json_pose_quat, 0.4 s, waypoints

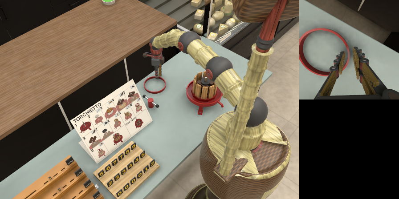R 814 -149 30, 0 0 -100, 57 -82 0, 24. Base. Camera -272 726 1415, 52 -38 -76, -64 -77 -5
{"arm": {"position": [0.814, -0.149, 0.030], "rotation": [0.000, 0.954, 0.299, 0.001], "gripper": 0.024}, "base": [0.000, 0.000, 0.000]}

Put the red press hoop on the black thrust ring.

{"arm": {"position": [0.813, -0.149, 0.023], "rotation": [0.000, 0.954, 0.299, 0.002], "gripper": 0.000}}
